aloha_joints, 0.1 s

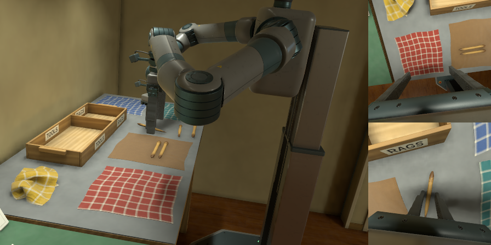R joints 80 39 -115 105 72 -62 94, 538 -215 12, 0 0 -100, -37 -93 0, 34. L joints 58 62 -56 137 83 -104 70, 419 307 229, 0 0 -100, 0 -100 0, 128. Torso joints 802. Base. Camera 233 1319 604, 9 -94 -34, -99 -13 10
[1.007, 1.075, -0.976, 2.387, 1.453, -1.815, 1.219, 1.00, 1.388, 0.674, -2.011, 1.826, 1.253, -1.085, 1.648, 0.27, 0.802, 0.000, 0.000, 0.000]

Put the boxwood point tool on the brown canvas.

[1.007, 1.075, -0.976, 2.387, 1.453, -1.815, 1.219, 1.00, 1.389, 0.674, -2.011, 1.825, 1.255, -1.085, 1.645, 0.00, 0.802, 0.000, 0.000, 0.000]
